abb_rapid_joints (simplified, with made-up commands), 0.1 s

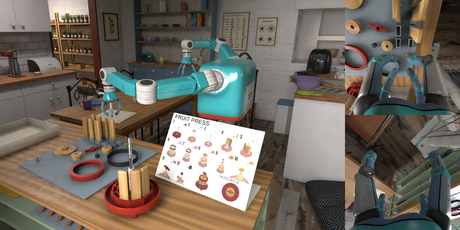R joints 103 78 -82 115 -67 90 147, 394 -281 318, 0 0 -100, 0 100 0, 126, tips 0 -73 123, 72 0 123, 0 72 123, -72 0 123. L joints 59 68 -43 79 -97 100 -28, 509 452 204, 0 0 -100, 66 -75 0, 32, tips 0 23 123, 22 0 123, 0 -23 123, -23 0 123. Torso joints 514. Base. Camera -384 1484 632, 43 -85 -31, -89 -45 0
T_ROB_R: MoveAbsJ [102.6,78.0,-81.6,114.7,-67.0,90.1,147.4], v10, fine, tool0;
T_ROB_R: g_MoveTo 126.1;
T_ROB_R: Set_thumb [0.0,-72.6,123.2];
T_ROB_R: Set_index [72.4,0.0,123.3];
T_ROB_R: Set_middle [0.0,72.4,123.3];
T_ROB_R: Set_ring [-72.4,0.0,123.3];
T_ROB_L: MoveAbsJ [59.0,67.8,-43.0,78.7,-97.1,100.5,-28.2], v10, fine, tool0;
T_ROB_L: g_MoveTo 32.1;
T_ROB_L: Set_thumb [0.0,22.5,122.7];
T_ROB_L: Set_index [22.4,0.0,123.0];
T_ROB_L: Set_middle [0.0,-23.0,123.4];
T_ROB_L: Set_ring [-22.6,0.0,123.1];
Set_torso [513.5];
Set_base [0.0,0.0,0.0];

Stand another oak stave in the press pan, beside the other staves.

T_ROB_R: MoveAbsJ [102.6,78.0,-81.6,114.7,-66.9,90.1,147.4], v10, fine, tool0;
T_ROB_L: MoveAbsJ [63.4,59.7,-45.9,71.0,-100.5,99.4,-28.8], v400, fine, tool0;
T_ROB_L: g_MoveTo 32.0;
T_ROB_L: Set_thumb [0.0,22.0,122.7];
T_ROB_L: Set_index [23.3,0.0,123.0];
T_ROB_L: Set_middle [0.0,-22.9,123.4];
T_ROB_L: Set_ring [-23.0,0.0,123.2];
Set_base [-0.2,0.0,0.0];
